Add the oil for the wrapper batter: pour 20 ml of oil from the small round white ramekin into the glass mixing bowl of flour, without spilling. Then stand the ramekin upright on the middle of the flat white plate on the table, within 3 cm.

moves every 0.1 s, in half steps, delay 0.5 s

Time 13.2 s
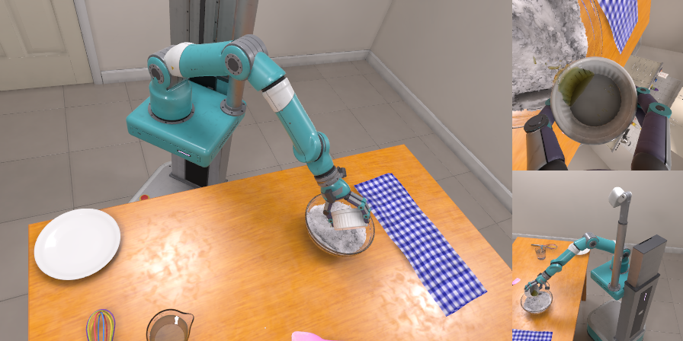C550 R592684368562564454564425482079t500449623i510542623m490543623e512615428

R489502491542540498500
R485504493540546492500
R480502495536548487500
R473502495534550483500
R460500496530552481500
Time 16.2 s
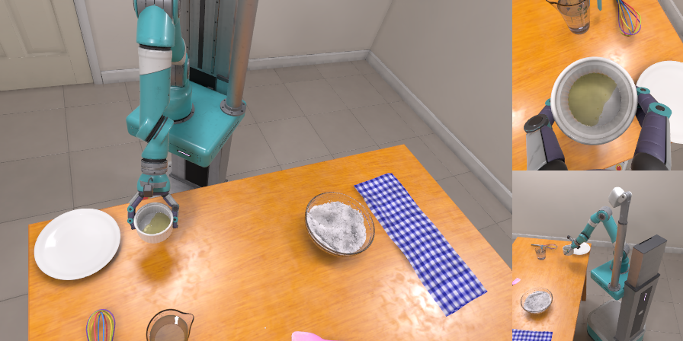C550 R464690357502578438400499495079t500449623i510542623m490543623e462591428

R424548493501518503500
R457542497
R482524498
R496508500
R500500500500502500500
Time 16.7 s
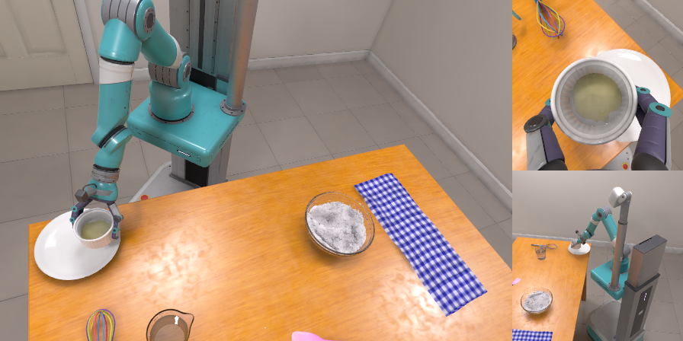C550 R431698354484578440404501526079t500449623i510542623m490543623e449597420

hold
hold
hold
hold
hold
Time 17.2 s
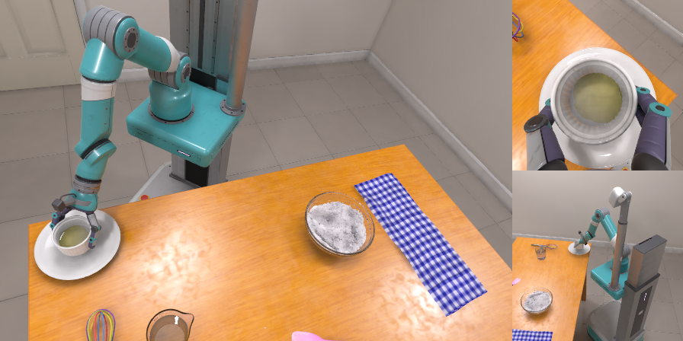C550 R420707353479578442406500534079t500449623i510542623m490543623e442604415

hold
hold
R500508500
R501518498
R501524498
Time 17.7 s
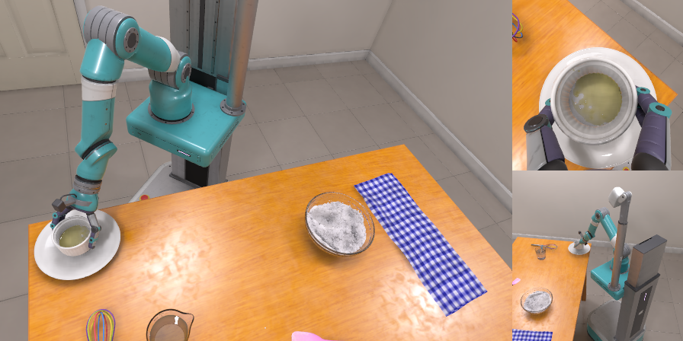C550 R420707353479579442406500535079t500449623i510542623m490543623e442604415

R502522501
R502518501
R500514500t500529500i500473496m500472497
R500508500t500510501i500491500m500490500
Rt500499500i500501500m500501500
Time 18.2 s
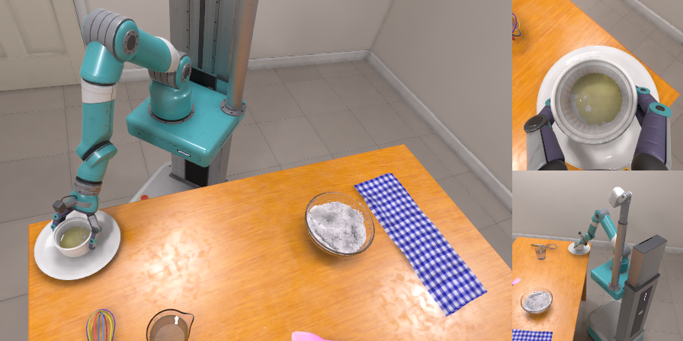C550 R420708353479579442406500535079t500449623i510542623m490543623e442605414

R500502500t500498500i500502500m500502500
Rt500498500i500503500m500503500
Rt500497500i500504500m500504500
Rt500494500i500511500m500511500
Rm500509500
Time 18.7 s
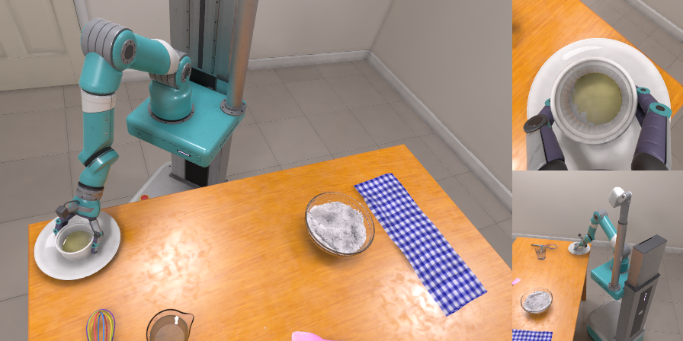C550 R420713353478578442406500535080t500448622i510542623m490543623e441609411

Rt500498500i500506500
Rt500503500i500502500
Rt500504500
hold
hold
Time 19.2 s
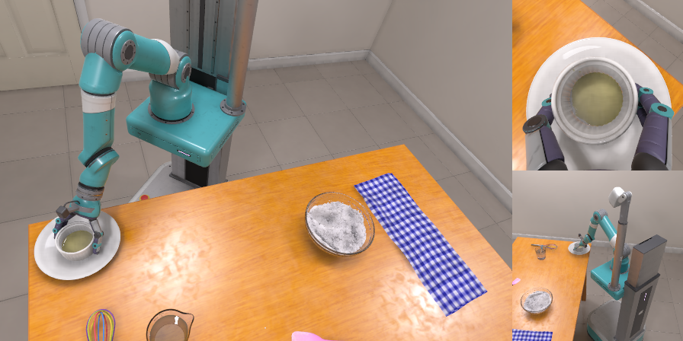C550 R420713353478578442406500535093t500442622i510549623m490550624e441609411

hold
hold
hold
hold
R502496501t500499500i500501500m500501500
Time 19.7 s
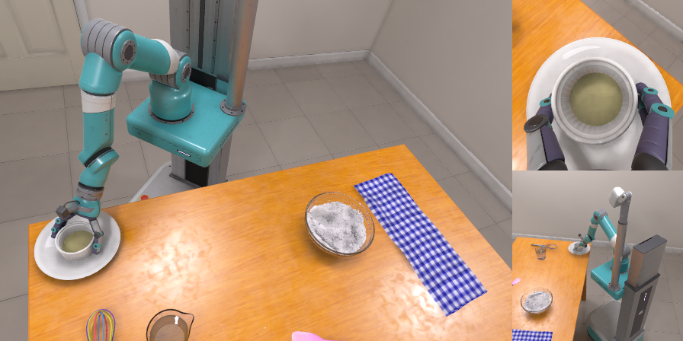C550 R420713353479578442406500535098t500443622i510556623m490555623e441609411

R504484509t500493500i500507500m500507500
R507468519
R510444532
R513424539
R513414539
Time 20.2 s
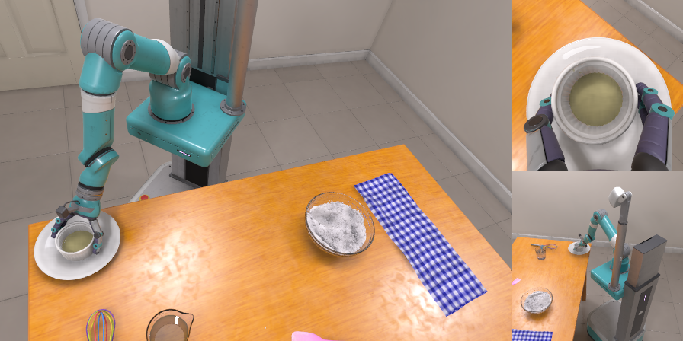C550 R420713353479578442406500535097t500444622i510556623m490555623e441609411

R512414533
R509428524
R507448516
R503474507
hold
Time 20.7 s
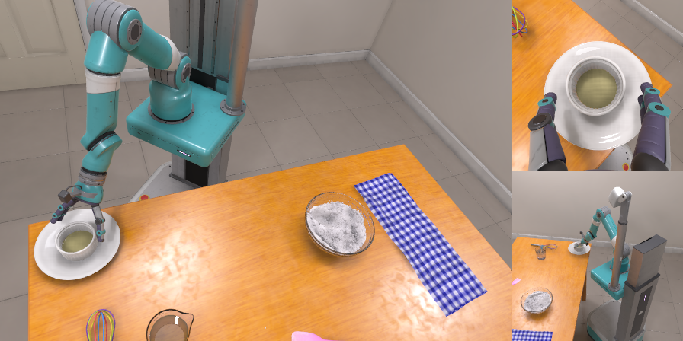C550 R422702359479578442406500535106t500437622i510563623m490563623e444599420

hold
hold
hold
hold
hold
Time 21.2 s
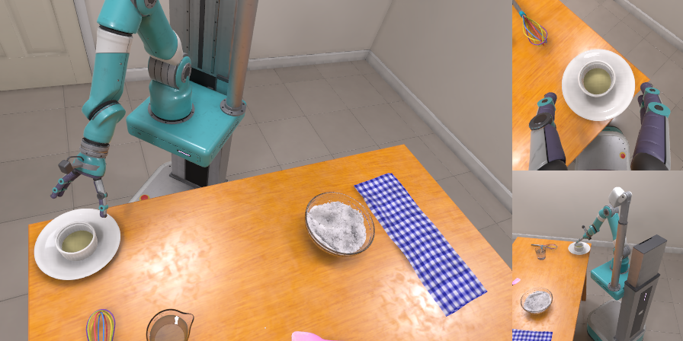C550 R424687365479578442406500535106t500436622i510563623m490562623e450589434

hold
hold
hold
hold
hold
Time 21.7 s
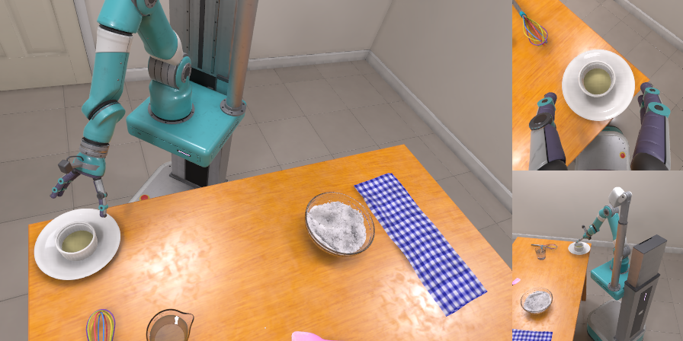C550 R424686365479578442406500535106t500436622i510563623m490562623e450589434

hold
hold
hold
hold
hold
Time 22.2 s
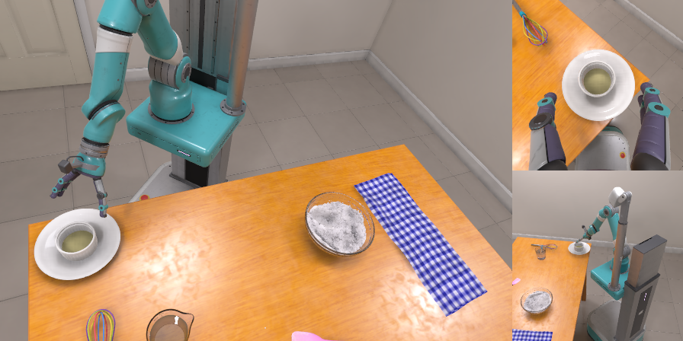C550 R424686365479578442406500535106t500436622i510563623m490562623e450589434

hold
hold
hold
hold
hold
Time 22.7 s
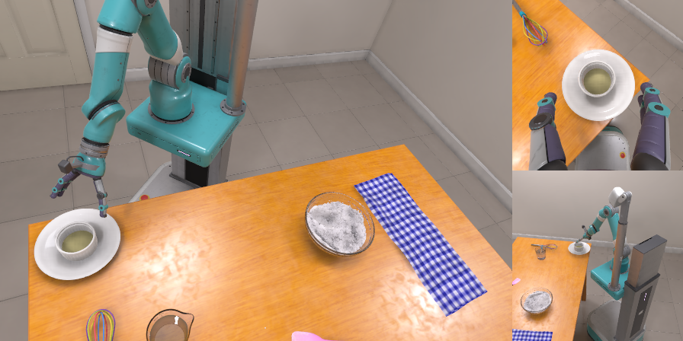C550 R424686365479578442406500535106t500436622i510563623m490562623e450589434

done
